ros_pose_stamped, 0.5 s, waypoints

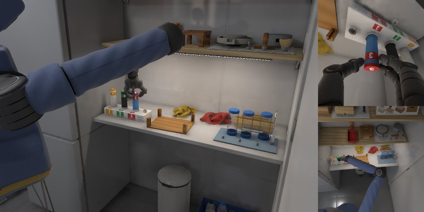R 841 268 161, 41 49 -77, -74 67 3, 36, tips 0 -29 175, 15 30 178, -15 28 177. Base. Camera -46 -1044 652, 60 73 -34, 77 -64 0
pose: {position: {x: 0.8406, y: 0.2678, z: 0.1609}, orientation: {x: -0.376, y: 0.862, z: 0.151, w: 0.305}}
gripper: {position: 0.0357}
thumb: {thumb_x: 0.0000, thumb_y: -0.0290, thumb_z: 0.1751}
index: {index_x: 0.0152, index_y: 0.0304, index_z: 0.1776}
middle: {middle_x: -0.0152, middle_y: 0.0278, middle_z: 0.1771}
base: {forward: 0.0000, left: 0.0000, turn_left: 0.000}

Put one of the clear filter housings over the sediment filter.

pose: {position: {x: 0.8277, y: 0.2039, z: 0.2072}, orientation: {x: -0.313, y: 0.886, z: 0.126, w: 0.318}}
gripper: {position: 0.0530}
thumb: {thumb_x: 0.0000, thumb_y: -0.0380, thumb_z: 0.1761}
index: {index_x: 0.0152, index_y: 0.0373, index_z: 0.1776}
middle: {middle_x: -0.0152, middle_y: 0.0377, middle_z: 0.1781}
base: {forward: -0.0001, left: 0.0001, turn_left: 0.000}
